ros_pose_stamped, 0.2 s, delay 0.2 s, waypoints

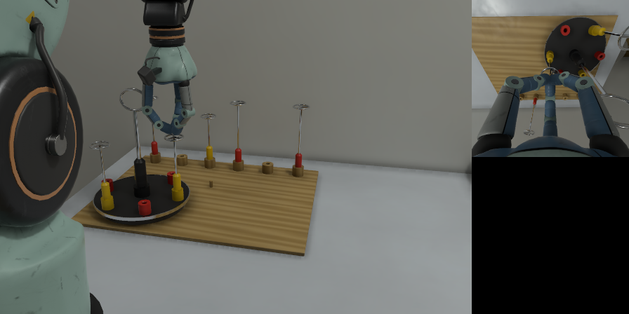R 434 35 174, 1 0 -100, 51 86 1, 0, tips 0 -8 143, 6 3 142, -6 3 141. Base. Camera -269 -257 423, 90 22 -38, 24 -97 -1
pose: {position: {x: 0.4335, y: 0.0348, z: 0.1739}, orientation: {x: 0.265, y: 0.964, z: 0.004, w: 0.005}}
gripper: {position: 0.0000}
thumb: {thumb_x: 0.0000, thumb_y: -0.0083, thumb_z: 0.1428}
index: {index_x: 0.0061, index_y: 0.0034, index_z: 0.1416}
middle: {middle_x: -0.0064, middle_y: 0.0034, middle_z: 0.1414}
base: {forward: 0.0000, left: 0.0000, turn_left: 0.000}

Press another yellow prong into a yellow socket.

pose: {position: {x: 0.4337, y: 0.0348, z: 0.1578}, orientation: {x: 0.261, y: 0.965, z: -0.002, w: 0.007}}
gripper: {position: 0.0114}
thumb: {thumb_x: 0.0000, thumb_y: -0.0143, thumb_z: 0.1468}
index: {index_x: 0.0121, index_y: 0.0074, index_z: 0.1466}
middle: {middle_x: -0.0134, middle_y: 0.0072, middle_z: 0.1462}
base: {forward: 0.0006, left: -0.0006, turn_left: 0.000}
